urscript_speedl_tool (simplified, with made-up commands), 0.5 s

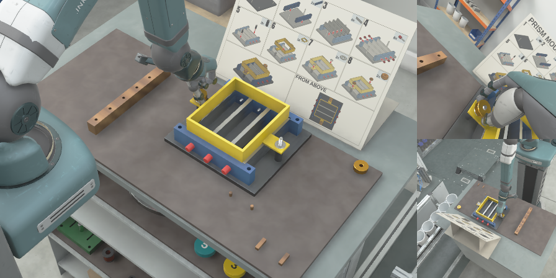R -19 998 1035, 0 100 -1, 58 0 82, 5, tips 0 34 124, 29 62 126, 6 45 69. Base. Camera 1079, 0 74 67, 100 0 0

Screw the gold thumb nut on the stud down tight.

speedl(in_tool([0.000, 0.000, 0.000, 0.00, 0.00, 0.00]), a=5)
rq_move(255)
set_thumb([0.012, 0.003, -0.008])
set_index([-0.010, 0.003, -0.001])
set_middle([0.000, 0.000, 0.000])
set_base([0.000, 0.000, 0.000])
